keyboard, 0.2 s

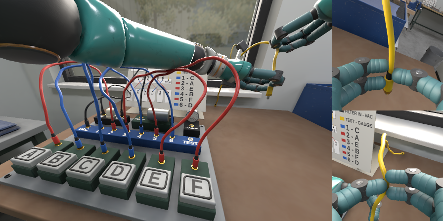R 309 -40 357, -24 59 77, 96 1 28, 0, tips 0 -9 129, 12 6 131, -12 6 130. L 293 55 308, 94 30 -14, -5 -30 -95, 4, tips 0 13 130, 12 -6 131, -12 -9 130. Base. Head 0 23. Camera 251, 0 39 92, 100 0 0

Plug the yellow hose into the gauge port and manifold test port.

R> z21 thumb 0 -12 3 index 0 12 2 middle 0 13 2 L> x4 thumb 0 -2 -1 index 0 1 -1 middle 0 2 -1
